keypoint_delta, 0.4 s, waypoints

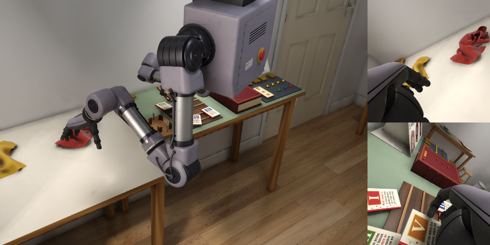R -21 938 1660, 1 100 -1, 94 -1 35, 32, tips 15 15 111, 24 78 112, 5 45 63, -12 42 57, -28 40 52. L -308 802 1081, 0 100 0, 85 0 -53, 96, tips 15 12 123, 26 -105 124, 5 -106 125, -16 -106 122, -40 -102 103. Base. Camera 1039, 2 55 83, 100 -4 0

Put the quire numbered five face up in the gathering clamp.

R500500499513500507485500496t503517496i499484494m500500500r500500501l500500500 L500500500t500500500 B430581553
